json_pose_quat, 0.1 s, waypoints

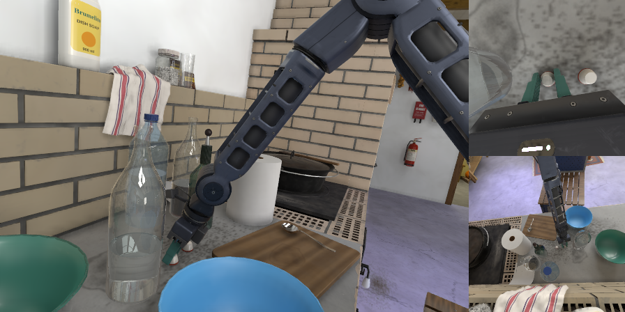R 829 103 19, 36 17 -92, 42 -91 -1, 28. Camera 340 534 412, 60 -78 -18, -77 -62 12
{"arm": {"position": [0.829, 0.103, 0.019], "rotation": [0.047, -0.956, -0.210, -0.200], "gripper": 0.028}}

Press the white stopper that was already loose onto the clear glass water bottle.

{"arm": {"position": [0.829, 0.103, 0.022], "gripper": 0.000}}
